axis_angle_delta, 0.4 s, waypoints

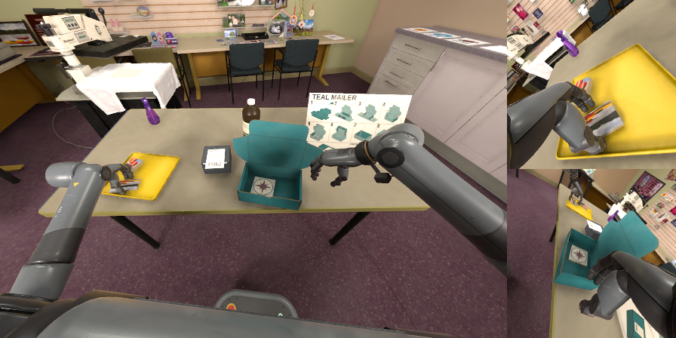R 490 -192 870, 1 0 -100, 46 89 0, 42, tips 17 18 123, 26 76 124, 6 76 125, -15 76 121. L 494 578 741, 3 -1 -100, -96 -29 -2, 64, tips 16 -6 124, 27 -87 125, 6 -87 125, -13 -40 66. Base. Head 6 49. Camera 128 8 1309, 66 6 -75, 10 -100 0

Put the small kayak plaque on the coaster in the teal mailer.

right position: 0.0 0.0 0.0; gripper: 4.2; thumb: 0.0 0.0 0.0; index: 0.0 0.0 0.0; middle: 0.0 0.0 0.0; ring: 0.0 0.0 0.0
left position: 0.0 0.0 0.2; rotation: 0.44 -0.89 0.14 0.2; gripper: 5.9; thumb: 0.0 -0.4 0.0; index: 0.0 0.3 0.0; middle: 0.0 0.4 0.0; ring: 0.0 0.0 0.0
base: 0.0 0.0 0.0
head: -0.1 0.0
